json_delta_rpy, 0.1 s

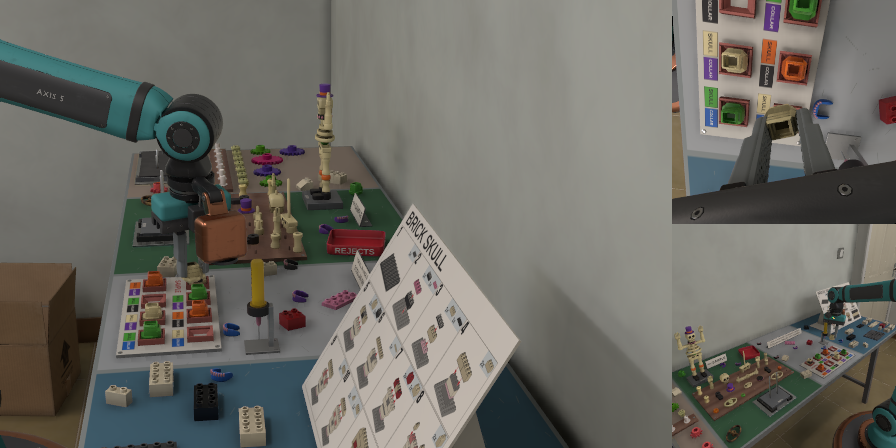R 472 -33 112, -3 10 -99, 90 43 1, 24. Base. Camera 590 -1406 641, 7 94 -32, 100 -7 0

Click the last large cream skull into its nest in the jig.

{"arm": {"position": {"x": 2.9, "y": -6.3, "z": -16.0}, "rotation": {"roll": 0.7, "pitch": 0.3, "yaw": -5.3}, "grip": 0.00}}
